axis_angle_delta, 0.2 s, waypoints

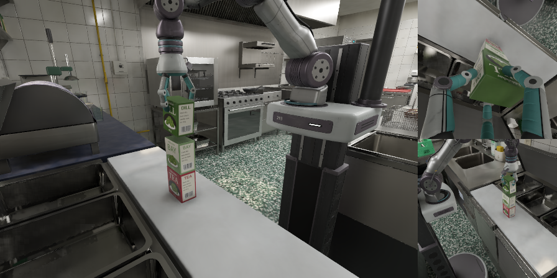R 463 -138 288, 0 0 -100, -1 100 0, 48, tips 0 -25 121, 29 17 123, -29 17 123. Camera 718 350 371, -57 -76 -31, -80 61 -1

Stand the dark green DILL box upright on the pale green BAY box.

position: 0.0 0.6 -0.8; rotation: -0.06 0.09 0.99 0.5; gripper: 3.4; thumb: 0.0 0.1 0.0; index: -1.0 -0.6 -0.3; middle: 1.0 -0.6 -0.2
